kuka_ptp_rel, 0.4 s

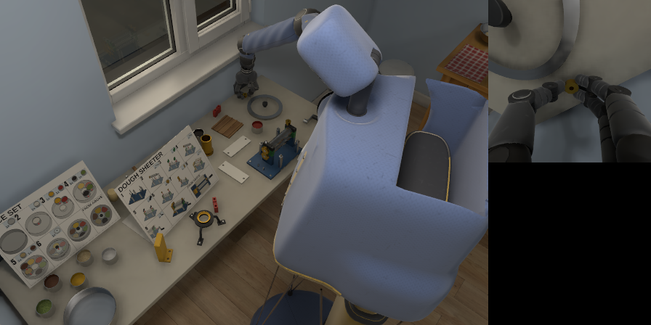R joints 63 64 -107 50 -44 9 55, 650 -935 25, 8 -12 -99, 87 49 1, 15, tips 0 -19 177, 15 19 178, -15 18 179. Torso joints 911. Base. Camera 46 692 1523, 23 -60 -77, -93 -35 0

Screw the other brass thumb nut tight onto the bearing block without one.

PTP_REL {A1 3.17, A2 1.51, A3 -2.56, A4 2.89, A5 -0.56, A6 -0.44, A7 1.04}
GRIP(0.3)
SET_torso({t1 -1.0})
